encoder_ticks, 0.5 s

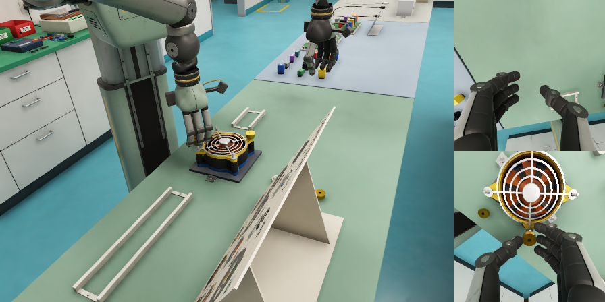R joints 103 15 -116 127 -65 -4 -147, 352 -53 102, 1 0 -100, 97 -25 1, 22, tips 0 -20 145, 23 17 147, 0 19 147, -23 15 147. L joints 123 81 -127 128 -84 2 -128, 370 395 162, 0 -1 -100, 11 -99 1, 35, tips 0 27 145, 23 -25 147, 0 -25 146, -23 -25 146. Torso joints 758. Base. Camera 1059 -462 573, -68 49 -54, 62 78 -8
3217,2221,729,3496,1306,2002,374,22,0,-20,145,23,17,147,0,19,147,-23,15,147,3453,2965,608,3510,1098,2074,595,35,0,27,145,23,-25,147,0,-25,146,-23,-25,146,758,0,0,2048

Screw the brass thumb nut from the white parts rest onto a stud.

3212,2217,723,3491,1305,1995,372,6,0,-16,144,23,16,146,0,16,146,-23,14,146,3453,2965,608,3510,1098,2074,596,35,0,27,145,23,-24,146,0,-25,147,-23,-25,146,758,0,0,2048
